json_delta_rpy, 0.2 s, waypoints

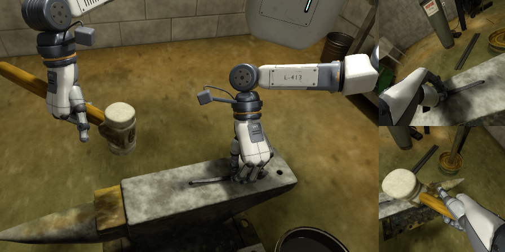R 557 -256 116, -41 32 -85, 90 0 -44, 0, tips 64 97 78, 21 33 77, 5 30 64, -11 29 57, -27 33 62. L 463 47 18, 11 -9 -99, -63 -77 0, 0, tips 16 -42 123, 23 -53 125, 7 -55 125, -10 -41 61, -21 -40 55. Camera 850 93 539, -64 -29 -71, -47 88 6

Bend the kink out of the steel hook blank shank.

{"right": {"position": {"x": 0.5, "y": 0.4, "z": 5.2}, "rotation": {"roll": 1.9, "pitch": -0.9, "yaw": 0.0}, "thumb": {"thumb_x": 0.3, "thumb_y": -0.7, "thumb_z": 1.1}, "index": {"index_x": 0.4, "index_y": -2.3, "index_z": -10.6}, "middle": {"middle_x": 0.3, "middle_y": 3.3, "middle_z": -6.5}, "ring": {"ring_x": -0.3, "ring_y": 3.0, "ring_z": -5.1}, "little": {"little_x": -0.3, "little_y": 1.0, "little_z": -3.0}}, "left": {"position": {"x": -12.2, "y": -5.9, "z": -3.0}, "rotation": {"roll": -0.1, "pitch": 0.5, "yaw": 4.0}, "thumb": {"thumb_x": 0.1, "thumb_y": -3.4, "thumb_z": -0.9}, "index": {"index_x": -0.3, "index_y": 1.3, "index_z": -0.8}, "middle": {"middle_x": -0.4, "middle_y": 3.7, "middle_z": -1.3}, "ring": {"ring_x": 0.0, "ring_y": 0.0, "ring_z": 1.0}, "little": {"little_x": 0.4, "little_y": -0.1, "little_z": 0.1}}}
